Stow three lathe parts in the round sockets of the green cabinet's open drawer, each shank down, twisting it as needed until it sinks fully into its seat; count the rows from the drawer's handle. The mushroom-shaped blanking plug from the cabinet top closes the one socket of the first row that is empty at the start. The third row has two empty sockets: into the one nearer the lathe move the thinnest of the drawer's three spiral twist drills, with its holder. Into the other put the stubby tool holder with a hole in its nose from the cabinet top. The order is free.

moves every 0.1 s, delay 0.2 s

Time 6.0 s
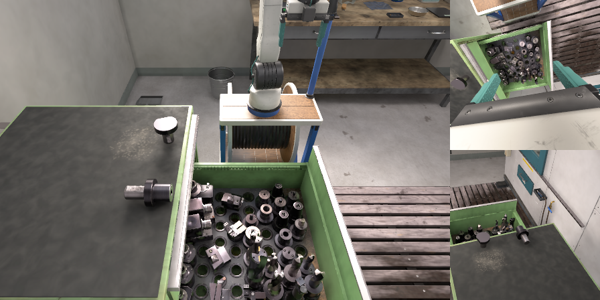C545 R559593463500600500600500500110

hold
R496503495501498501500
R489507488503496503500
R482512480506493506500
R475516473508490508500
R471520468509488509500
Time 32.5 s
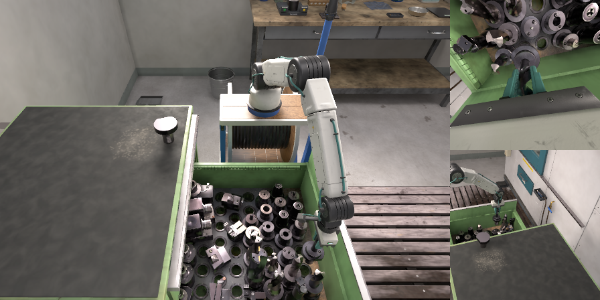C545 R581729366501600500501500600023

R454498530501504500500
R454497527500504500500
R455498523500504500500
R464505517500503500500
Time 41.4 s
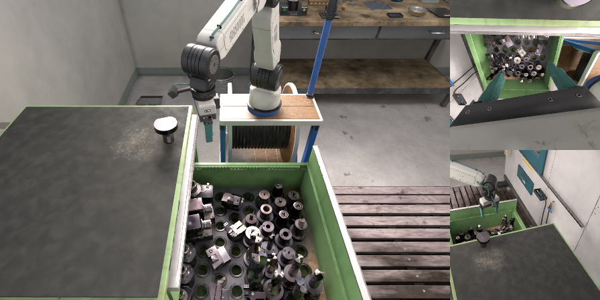C545 R479638416501600499475501597090

R452500523501497500500
R453503522500497500500
R456503521
R465503516500498501500
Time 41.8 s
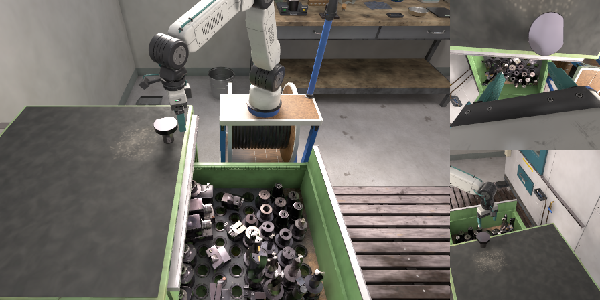C545 R458638425501600500470500595090

R476502511
R488501506
hold
hold
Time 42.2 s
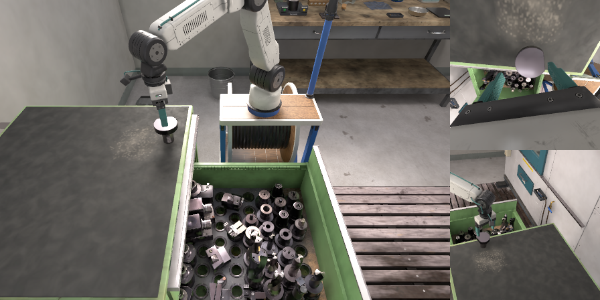C545 R446639430500600500468500595090

hold
R503503505500500500510
R505508509500499500500
R504512506
R502516501
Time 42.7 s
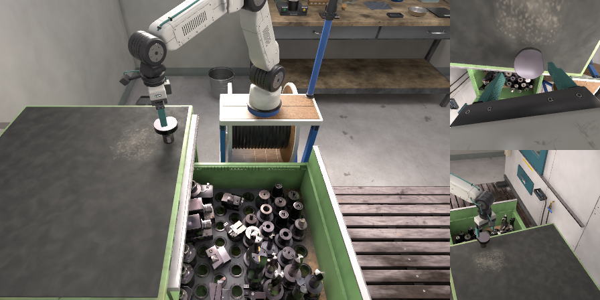C545 R447640432500600500468500595090

R501518500
R500518500
R500517501
R500515500
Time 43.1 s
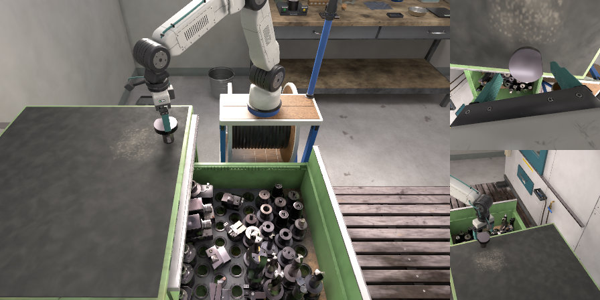C545 R448647433500600500468500595100

R500509500
R500503500
hold
hold
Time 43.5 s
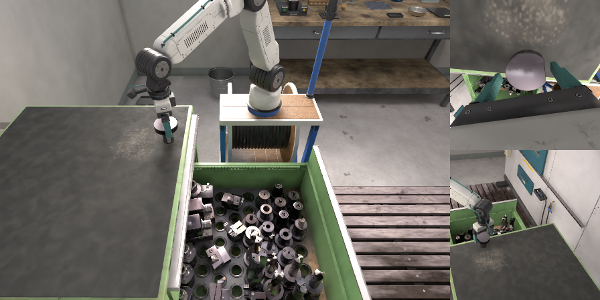C545 R448653433500600500468500595100

R500500500500500500460
R500500500500500500460
R500500500500500500460
hold
R500500500500500500460
R500500500500500500490
R500496500500500500490
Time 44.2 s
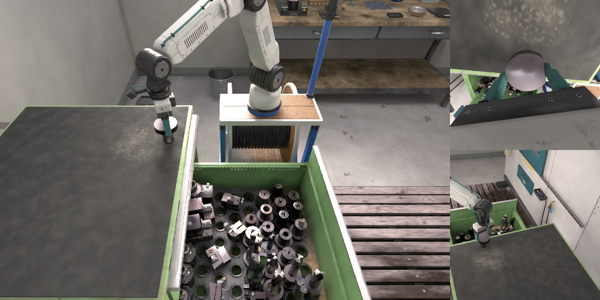C545 R448653433500600500468500595074

R500489500500500500490
R500482500
R500478500
R500479500
R500485500
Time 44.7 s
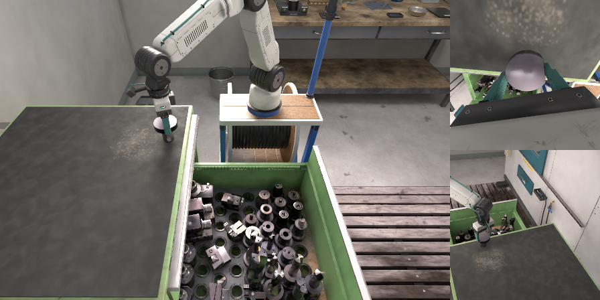C545 R448649433500600500468500595074

hold
hold
hold
R510496497
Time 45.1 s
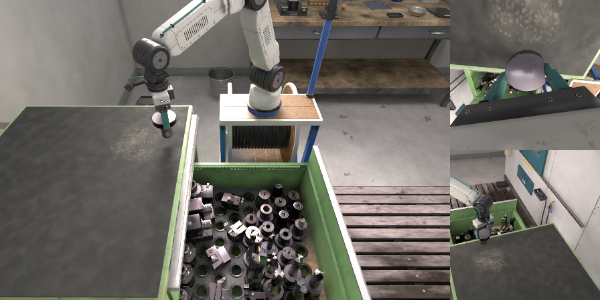C545 R448646432500600500468500595074

R521496493
R533495488500499500500
R540495485
R547496483500498500500
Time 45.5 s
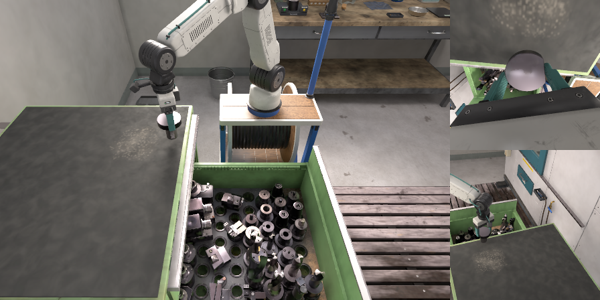C545 R456646430500600500467500594074

R549495482
R550496482501499500500
R550498482501499500500
R550502482500499500500
